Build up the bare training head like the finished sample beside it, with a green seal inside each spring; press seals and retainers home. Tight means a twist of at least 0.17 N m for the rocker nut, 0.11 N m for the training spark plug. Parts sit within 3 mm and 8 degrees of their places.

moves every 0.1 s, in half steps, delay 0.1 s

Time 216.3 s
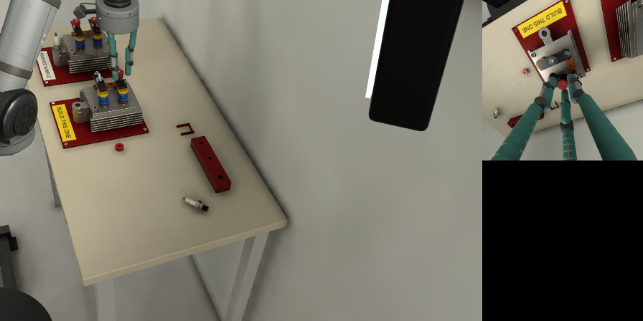C545 R450702524500600500417500556029e430608473

R500500500500394500500
R500500500500394500500
R500500500500394500500
R500500500500394500500
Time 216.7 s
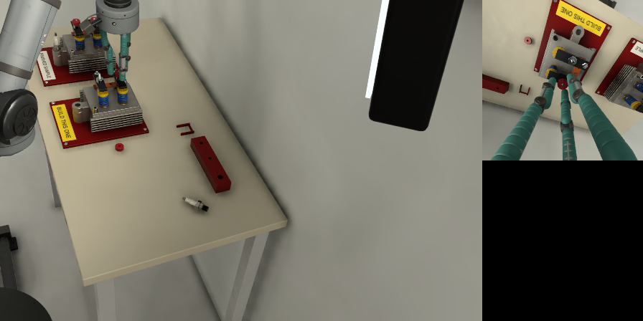C545 R451702524500600500400500491029e430608473

R500500500500392500500
R500500500500392500500
R500500500500394500500
R500500500500394500500e502508495
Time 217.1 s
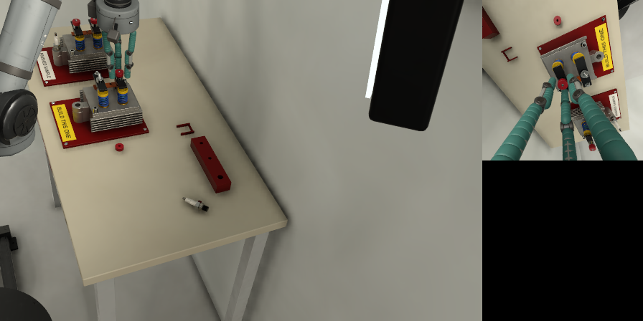C545 R451702524500600500445500417029e430608473

R500500500499400498500
R500500500500438500500
R498500501500476500500
hold
